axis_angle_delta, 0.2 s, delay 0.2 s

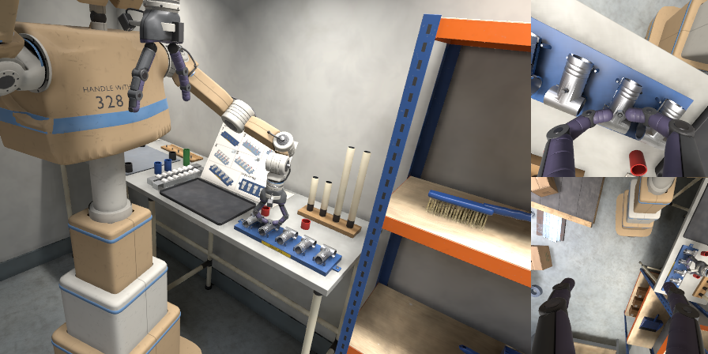R 364 -188 541, 0 0 -100, 0 100 0, 126, tips 0 -74 146, 0 74 147. L 444 291 47, 0 0 -100, -97 -25 0, 15, tips 0 16 130, 0 -16 130. Base. Camera 773 -701 670, -32 86 -39, 92 39 10

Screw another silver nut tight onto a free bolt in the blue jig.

right position: 0.0 0.0 0.0
left position: 0.0 -0.1 0.0; rotation: 0.00 0.01 -1.00 18.3; gripper: 0.8; thumb: 0.0 -0.3 -0.1; index: 0.0 0.6 -0.2
base: 0.0 0.0 0.0
